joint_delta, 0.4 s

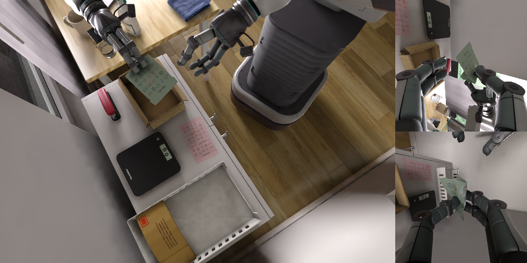R joints 107 68 -99 87 -19 58 92, 676 -240 270, 20 91 -36, 8 35 93, 1, tips 0 -10 144, 12 7 147, -12 7 147. L joints 139 9 -103 108 -128 65 95, 596 -140 272, 82 -32 -47, 44 -17 88, 48, tips 0 33 146, 12 -32 147, -12 -32 147. Torso joints 123. Camera 808 78 731, -19 -21 -96, -62 79 -5

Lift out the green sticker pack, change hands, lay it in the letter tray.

R501501500501499500502499t500506498i500494498m500493497 L463416479382484501507467t500484500i500515500m500515500
